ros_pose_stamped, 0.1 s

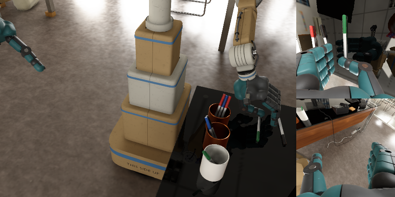R 592 -314 247, 54 55 -64, 78 -61 13, 156, tips 0 -96 181, 43 93 184, 14 93 184, -14 93 184, -43 93 184. L 258 493 17, 2 44 -90, -1 -90 -44, 17, tips 0 -10 167, 43 -53 184, 14 -53 184, -14 -53 184, -43 -53 184. Camera 1067 342 744, -69 -26 -68, -35 94 0
right_pose: {position: {x: 0.5921, y: -0.3137, z: 0.2475}, orientation: {x: -0.802, y: -0.420, z: -0.404, w: 0.133}}
right_gripper: {position: 0.1564}
right_thumb: {thumb_x: 0.0000, thumb_y: -0.0958, thumb_z: 0.1806}
right_index: {index_x: 0.0427, index_y: 0.0928, index_z: 0.1837}
right_middle: {middle_x: 0.0142, middle_y: 0.0928, middle_z: 0.1837}
right_ring: {ring_x: -0.0142, ring_y: 0.0928, ring_z: 0.1837}
right_little: {little_x: -0.0427, little_y: 0.0928, little_z: 0.1837}
left_pose: {position: {x: 0.2579, y: 0.4934, z: 0.0165}, orientation: {x: -0.974, y: 0.005, z: -0.008, w: 0.228}}
left_gripper: {position: 0.0171}
left_thumb: {thumb_x: 0.0000, thumb_y: -0.0096, thumb_z: 0.1671}
left_index: {index_x: 0.0427, index_y: -0.0525, index_z: 0.1838}
left_middle: {middle_x: 0.0142, middle_y: -0.0525, middle_z: 0.1838}
left_ring: {ring_x: -0.0142, ring_y: -0.0525, ring_z: 0.1838}
left_little: {little_x: -0.0427, little_y: -0.0525, little_z: 0.1838}

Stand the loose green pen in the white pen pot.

right_pose: {position: {x: 0.5923, y: -0.3130, z: 0.2478}, orientation: {x: -0.802, y: -0.420, z: -0.404, w: 0.132}}
left_pose: {position: {x: 0.2542, y: 0.4855, z: 0.0212}, orientation: {x: -0.974, y: 0.004, z: -0.005, w: 0.226}}
left_gripper: {position: 0.0202}
left_thumb: {thumb_x: 0.0000, thumb_y: -0.0065, thumb_z: 0.1682}
left_index: {index_x: 0.0427, index_y: -0.0522, index_z: 0.1838}
left_middle: {middle_x: 0.0142, middle_y: -0.0522, middle_z: 0.1838}
left_ring: {ring_x: -0.0142, ring_y: -0.0522, ring_z: 0.1838}
left_little: {little_x: -0.0427, little_y: -0.0522, little_z: 0.1838}
